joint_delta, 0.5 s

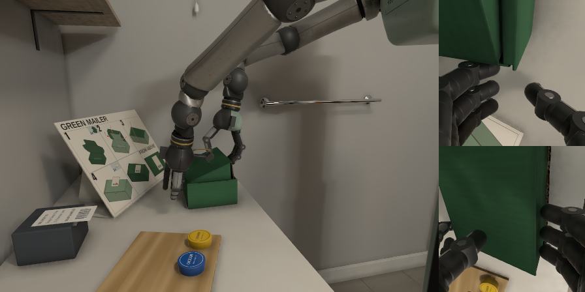R joints 68 15 -91 73 -65 -24 -63, 586 -24 140, 19 10 -98, -89 -41 -21, 52, tips 0 -34 144, 23 36 146, 0 35 146, -23 35 146. L joints 72 6 -121 39 -36 8 68, 700 95 66, 26 -16 -95, -36 90 -25, 25, tips 0 22 145, 23 -20 146, 0 -20 147, -23 -21 147. Torso joints 928. Base. Camera 416 783 355, 21 -95 -22, -98 -21 -2

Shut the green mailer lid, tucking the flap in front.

R497433485351537546426498t500496501i500501501m500501501r500501501 L500500500501500497502501t500500500i500500500m500500500r500500500 B500500500
